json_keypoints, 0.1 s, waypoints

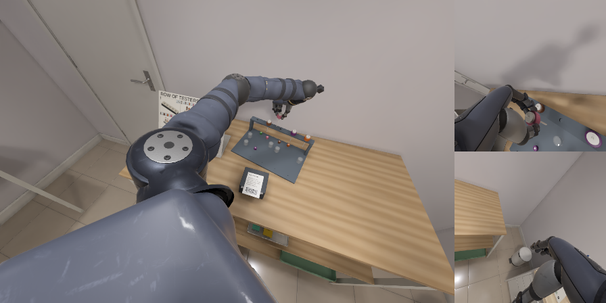R 352 -437 525, 0 0 -100, 100 0 0, 96, tips 15 -12 123, 21 106 124, 4 106 125, -13 107 122, -28 104 102. L 635 527 217, 1 0 -100, -8 -100 0, 20, tips 15 -28 124, 24 -62 126, 6 -64 125, -10 -41 57, -22 -41 52. Base. Head 63 51. Camera 85 67 724, 29 56 -77, 89 -46 0
{"right": {"points": [351.7, -437.2, 645.2, 293.6, -437.1, 525.2, 409.6, -437.1, 525.1], "thumb": [14.9, -12.0, 123.1], "index": [21.1, 105.7, 124.2], "middle": [3.9, 106.3, 125.3], "ring": [-12.6, 106.7, 121.6], "little": [-28.2, 104.4, 102.2]}, "left": {"points": [634.7, 527.1, 336.9, 633.9, 507.4, 216.9, 637.1, 547.4, 217.0], "thumb": [14.8, -27.6, 124.2], "index": [24.5, -61.9, 125.9], "middle": [6.0, -63.7, 125.1], "ring": [-10.0, -41.1, 57.3], "little": [-21.6, -40.6, 52.0]}, "base": [0.0, 0.0, 0.000], "head": [1.094, 0.886]}

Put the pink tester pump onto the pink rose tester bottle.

{"right": {"points": [351.9, -436.8, 644.9, 293.9, -436.7, 524.9, 409.9, -436.7, 524.8]}, "left": {"points": [561.6, 541.6, 334.7, 568.4, 530.6, 214.8, 554.9, 552.5, 214.7], "thumb": [17.7, -50.5, 117.0], "index": [22.1, -49.8, 121.9], "middle": [5.8, -53.6, 121.1], "ring": [-9.9, -41.9, 56.3], "little": [-21.3, -40.7, 51.9]}, "base": [0.0, 0.0, 0.001], "head": [1.092, 0.885]}
